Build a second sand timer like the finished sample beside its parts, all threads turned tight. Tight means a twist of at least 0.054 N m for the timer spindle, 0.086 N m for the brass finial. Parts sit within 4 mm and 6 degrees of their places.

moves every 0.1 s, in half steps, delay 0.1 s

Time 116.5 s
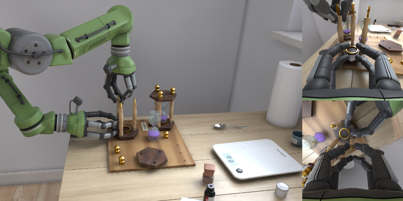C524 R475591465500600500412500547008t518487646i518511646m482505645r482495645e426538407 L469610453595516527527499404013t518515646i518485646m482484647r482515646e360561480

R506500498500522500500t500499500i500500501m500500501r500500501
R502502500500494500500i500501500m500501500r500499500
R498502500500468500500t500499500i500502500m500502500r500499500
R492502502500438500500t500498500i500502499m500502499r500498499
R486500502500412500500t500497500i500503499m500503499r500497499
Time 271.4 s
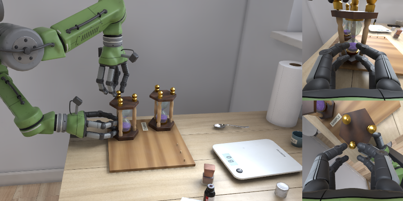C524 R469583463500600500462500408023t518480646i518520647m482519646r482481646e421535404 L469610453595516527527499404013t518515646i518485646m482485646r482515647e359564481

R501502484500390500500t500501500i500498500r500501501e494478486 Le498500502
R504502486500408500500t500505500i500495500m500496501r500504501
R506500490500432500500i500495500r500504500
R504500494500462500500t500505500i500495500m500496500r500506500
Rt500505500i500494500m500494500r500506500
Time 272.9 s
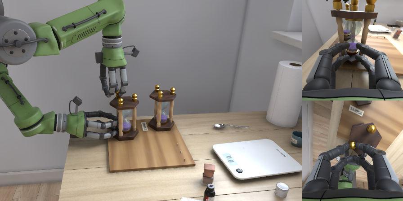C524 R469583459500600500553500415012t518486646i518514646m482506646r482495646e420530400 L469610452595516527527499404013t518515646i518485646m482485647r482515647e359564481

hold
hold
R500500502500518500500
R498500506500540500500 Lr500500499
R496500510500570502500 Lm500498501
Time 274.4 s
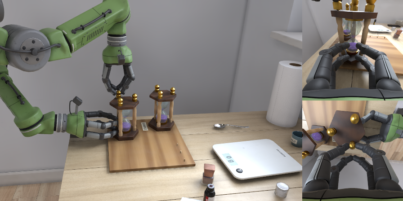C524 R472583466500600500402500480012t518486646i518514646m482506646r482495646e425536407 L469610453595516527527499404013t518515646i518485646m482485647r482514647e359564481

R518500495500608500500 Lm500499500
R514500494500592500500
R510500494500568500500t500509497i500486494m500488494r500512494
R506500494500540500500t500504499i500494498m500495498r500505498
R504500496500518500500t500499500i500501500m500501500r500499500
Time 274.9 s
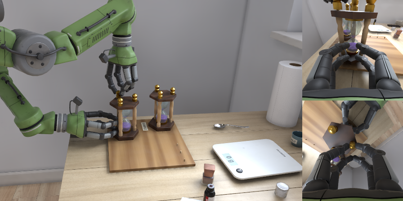C524 R476583465500600500422500563012t518486646i518514646m482506646r482495646e427539408 L469610453595516527527499404013t518515646i518485646m482484647r482514646e359564481

R500502500500488500500i500501500m500501500r500499500
R496502504500460500500t500498500i500501500m500502500r500498500 Lr500502500
R492500504500430500500t500498500i500502500m500502500r500498500
R488500504500404500500t500495500i500504500m500505500r500495500 Lr500502501
R484502503500392500500i500505500m500510500r500489500 Lm500499501
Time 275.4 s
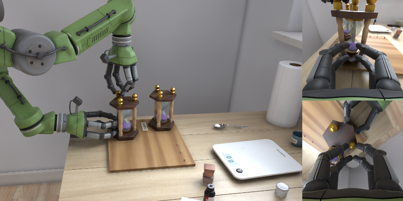C524 R475583465500600500411500546017t518484646i518516647m482509646r482492646e427538408 L469610453595516527527499404013t518515646i518485646m482485646r482515646e359564481

R482500501500388500500t500498500i500503500
R484500497500388500500i500501500m500507501 Lr500501501
R486500492500388500500t500501500i500499500r500496501
R488502490500388500500
R488500488500388500500m500501500
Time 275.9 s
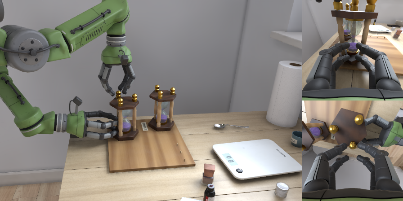C524 R471583465500600500415500447024t518480646i518520647m482519647r482482646e424536406 L469610453595516527527499404013t518515646i518485646m482485647r482515647e359564481

R491500484500388500500
R495500482500388500500
R499502482500388500500
R501502482500390500500t500501500i500498500m500498500r500502500
R504500486500408500500t500505500i500495500m500495500r500506500e498480490 Le500500500
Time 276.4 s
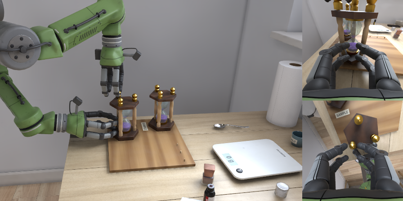C524 R468583461500600500503500400023t518481646i518519647m482519647r482481647e421533402 L469610452595516527527499404013t518515646i518485646m482485647r482515647e359564481

R506500490500432502500i500495500m500495500
R504500494500462500500t500505500i500495500m500495500r500506500
R502500498500486500500t500505500i500497500m500495500r500506500
Rt500499500i500499500m500495500r500506500 Lm500498501
R502502500t500499500m500495500r500506500
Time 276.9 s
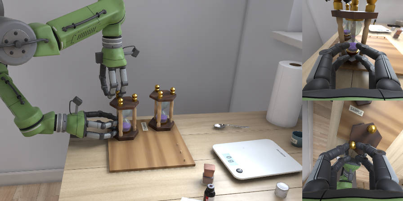C524 R469583459500600500554500416014t518486647i518516648m482513647r482489647e420530400 L469610452595516527527499404013t518515646i518485646m482485647r482515647e359564481

Ri500499499m500495500r500506500 Lr500500499
Rm500495500
Rt500502499i500496499m500498499r500502499
Rt500507497i500490496m500493496r500508495
R502500500500502500500t500508497i500488496m500491495r500510495
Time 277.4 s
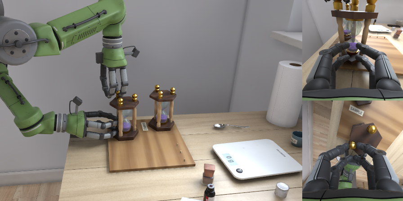C524 R469583459500600500553500415014t518485647i518515647m482508647r482494647e420530400 L469610452595516527527499404013t518515646i518485646m482485647r482516646e359564481

R500500502500518500500
R498500506500540500500 Lm500497500
R496500510500568500500i500489496r500509496 Lm500497501r500499501
R498500514500594500500t500508497i500488495m500490496r500510495
R501500516500608500500t500509497i500486495m500489495r500512495
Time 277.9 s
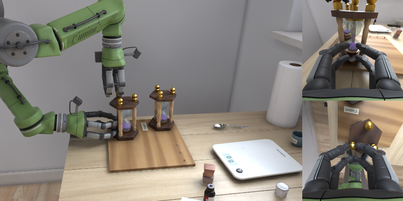C524 R469583460500600500526500404012t518486646i518514647m482507646r482495646e420532401 L469610452595516527527499404013t518515646i518485646m482485646r482515646e359564481

R505500518500612500500t500510496i500484494m500487494r500513493
R507500516500612500500t500511496i500483493m500486493r500515493
R510500514500610500500i500482492r500515492 Lr500501500
R514500512500610500500
R516500509500612500500m500485493
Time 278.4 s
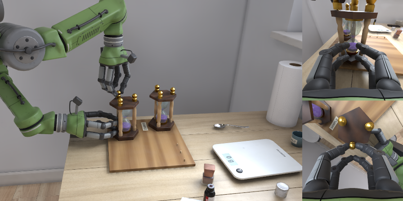C524 R470583464500600500432500427012t518486646i518514647m482507646r482496646e423535405 L469610452595517527527499404013t518515646i518485646m482484647r482514647e359564481

R518500505500612500500
R518500501500610500500
R518500497500610500500 Lm500499500
R518500495500610500500
R514500494500592500500 Lr500502500
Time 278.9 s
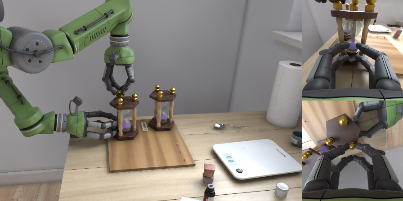C524 R474583465500600500402500521011t518486646i518514647m482507646r482496646e426538408 L469610453595516527527499404013t518515646i518485646m482484647r482514646e359564481

R510500492500568500500t500509496i500485494m500487494r500512494 Lm500499501r500502501
R508500494500540500500t500504499i500494498m500495498r500505498
R504500498500516500500t500499500i500501500m500501500r500499500 Lm500499501
R500500500500488500500r500499500 Lm500499501
R496500502500460500500t500498500i500501500m500502500r500499500
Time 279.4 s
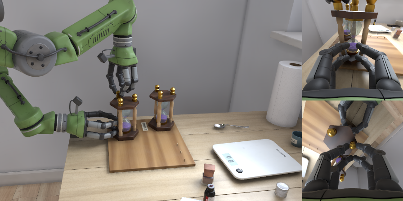C524 R476583464500600500427500569013t518486647i518515647m482508646r482495646e428539408 L469610453595516527527499404013t518515646i518485646m482485647r482515647e359564481

R490500504500430500500t500498500i500501500m500502500r500498500
R486500506500404500500t500495500i500504500m500505500r500495500
R484502503500392500500i500505499m500509500r500488500
R484500501500388500500t500498500i500503499r500489500
R484500497500388500500i500501500m500506501
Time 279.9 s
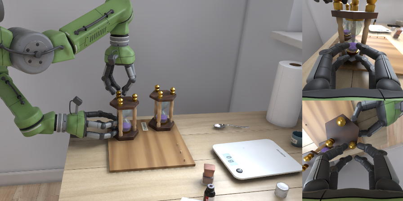C524 R473583465500600500400500507022t518481647i518519647m482513646r482489646e426538408 L469610453595516527527499404013t518515646i518485646m482485647r482515647e359564481

R486500492500388500500r500496500
R488502490500388500500m500502500
R490500488500388502500i500499500m500501500 Lr500501500
R491500484500388502500
R495500482500390500500 Lm500498500
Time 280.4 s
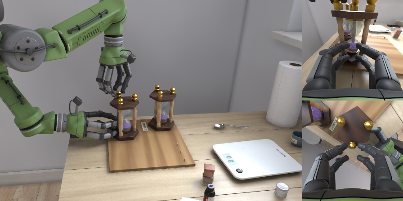C524 R469583464500600500444500417024t518480647i518520647m482519647r482481646e422535405 L469610452595516527527499404013t518515646i518485646m482485647r482515647e359564481

R499502482500388500500e489482484 Le498500500
R501502484500390500500t500502500i500498500m500498500r500501500e494478486 Lr500501500e498500500
R504500486500408500500t500506500i500494500m500495500r500504500
R506500490500432500500m500495500 Lm500498501
R504500494500460500500t500506500i500494500m500495500r500504500
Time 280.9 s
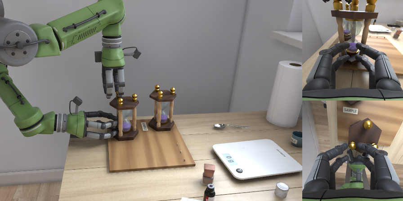C524 R469583459500600500538500407019t518483647i518518647m482518647r482482646e420531401 L469610452595516527527499404013t518515646i518485646m482485646r482515646e359564481

Rt501500500i500497500m500495500r500504501
Ri500499499m500495500r500504500
Rt500500499m500495500r500505500
Rm500495500r500506500
Rm500495500r500505500 Lr500500501
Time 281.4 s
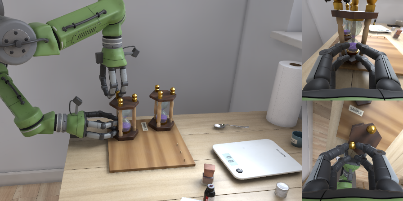C524 R469583459500600500553500415015t519484647i518515647m482510647r482488647e420530400 L469610452595517527527499404013t518515646i518485646m482485646r482516646e359564481

Rm500495500r500505500
Rt500503499i500496499m500497499r500503499
Rt500507498i500491497m500492496r500508496
Rt500506498m500493496r500507496 Lm500497502
R500500502500518500500t500506498r500507497 Lr500500499
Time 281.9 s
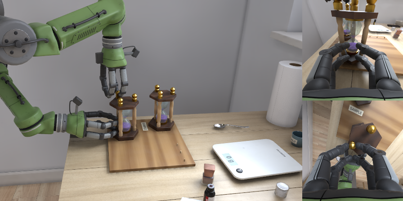C524 R469583459500600500553500415013t518485647i518514647m482506647r482493647e420530400 L469610452595517527527499404013t518515646i518485646m482485646r482515647e359564481

R498500504500540500500t500506498i500491497m500493497r500507497
R496500510500570500500t500507498
R496500514500596500500r500508497
R501500516500608500500t500508497i500489496m500491496r500509496
R505500516500610500500t500509497i500487495m500489495r500511495 Lr500499500
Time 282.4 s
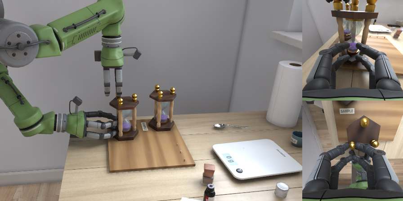C524 R468583461500600500507500400012t518486647i518514647m482505646r482493646e420532402 L469610452595517527527499404013t518515646i518485646m482486647r482516646e359564481

R507500516500610500500t500510496i500485494m500487494r500513494
R510500514502610500500t500511495i500484493m500486493r500514493
R512500512502612500500t500512494i500483492m500485492r500515492 Lm500496501
R514500510500612500500t500512495
R516500505500612500500i500483493
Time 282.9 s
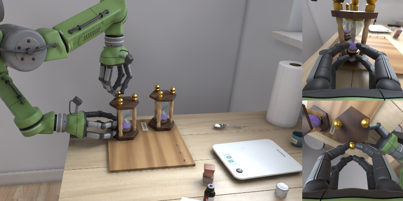C524 R471583465500600500413500451011t518486646i518513646m482505646r482494646e424536407 L469610452595517527527499404013t518515646i518485646m482485647r482515646e359564481

R518500503500610500500
R518500499500610500500
R518500495500610500500 Lr500500501
R514500494500592500500
R510500494500568500500t500510496i500485494m500487494r500513494
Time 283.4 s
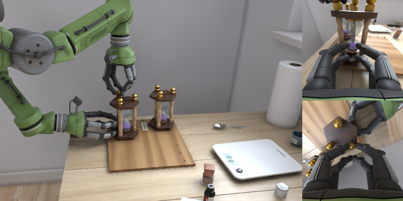C524 R475583465500600500409500541011t518486646i518514646m482505646r482494646e426538408 L469610452595516527527499404013t518515646i518485646m482484647r482514646e359564481

R506500494500540500500t500504499i500494498m500494498r500505498 Lm500498501
R504500496500518500500t500499500i500501500m500501500r500499500 Lr500501500
R500500500500488500500t500499500r500499500
R496500504500460500500t500498500i500501500m500502500r500499500 Lr500502500
R490502504500430500500t500498500i500501500m500502500r500498500
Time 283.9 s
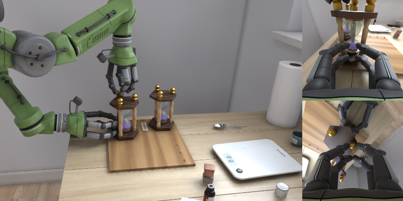C524 R476583464500600500425500566015t518485647i518516647m482506646r482492646e427539408 L469610452595516527527499404013t518515646i518485646m482484647r482514647e359564481

R486502504500404500500t500496500i500504500m500505500r500495500 Lm500498501
R484500503500392500500t500495500i500505500m500511500r500490500
R486498500500388500500t500497500i500503500m500511500r500491500
R484502497500388500500t500500499r500493500 Lm500498501
R486502492500388500500 Lr500501501
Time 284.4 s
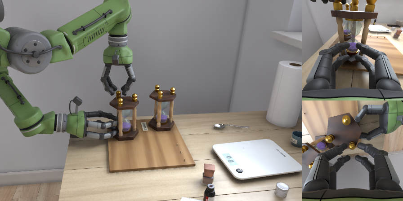C524 R472583465500600500403500476024t518480647i518520647m482517646r482483646e424537407 L469610453595516527527499404013t518515646i518485646m482485647r482515646e359564481

R488500490500388500500t500501500
R490500488500388500500
R491500484500388500500
R495500482500388500500
R499500484500388500500e494478486 Le498500498
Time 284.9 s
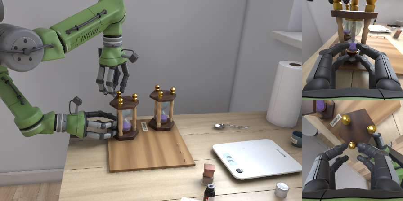C524 R469583463500600500462500408023t518481647i518520647m482519646r482481646e421535404 L469610452595516527527499404013t518515646i518485646m482485647r482515647e359564481

R501500484498390500500t500502500i500497500m500499500r500501500 Lr500502500
R504500486500408500500t500505500i500494500m500495500r500504500
R506502490500432502500t500505500
R504502494500462502500t500505500i500494499m500495500r500504500 Lm500498501
R504500498500486500500t500499500i500497500m500495500r500504500
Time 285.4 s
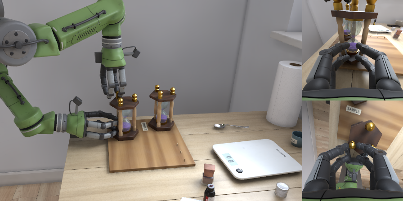C524 R469583459500600500548500412015t518484647i518516647m482516646r482483646e420531401 L469610452595516527527499404013t518515646i518485646m482485647r482515647e359564481

Ri500499499m500495500r500504500
Rt500499499m500495500r500504500
Rm500495500r500504500
Rt500501500i500499500m500495500r500504500
Rt500500501m500495500r500504500
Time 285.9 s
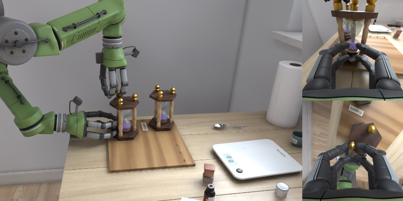C524 R469583459500600500553500415016t518483646i518515647m482509647r482489646e420530400 L469610452595516527527499404013t518515646i518485646m482485647r482515647e359564481

Rr500505500 Lr500501500
Rr500505500
Rt500505498i500494498m500495498r500504498
Rt500509496i500488495m500488494r500510494 Lr500500501
Rt500513494i500482492m500483490r500515491
R500500502500518500500t500512495m500484491 Lm500497501
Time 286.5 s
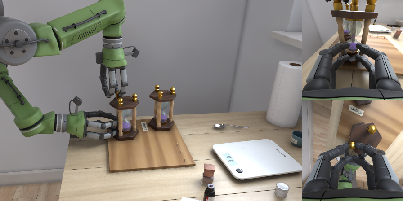C524 R469583459500600500553500415012t518485646i518514646m482505646r482493646e420530400 L469610452595516527527499404013t518515646i518485646m482485647r482515647e359564481

R498500506500540500500
R496500510500570500500
R496500514500594500500t500511496
R501500516500608500500
R505500518500610500500
